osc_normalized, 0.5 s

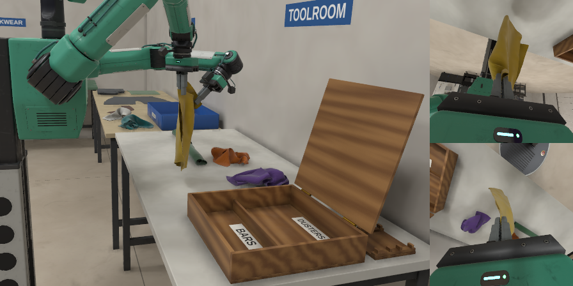R 475 12 1196, 2 2 -100, -70 71 -1, 3. L 544 69 1154, -70 -18 -69, 24 -97 1, 3. Base. Camera 175 -1433 1378, 28 93 -24, 96 -28 4

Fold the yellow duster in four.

[-0.125, 0.152, -0.016, 0.067, -0.089, -0.445, 0.99, -0.043, 0.047, 0.062, 0.043, -0.228, -0.089, 0.95, 0.000, 0.000, 0.000]
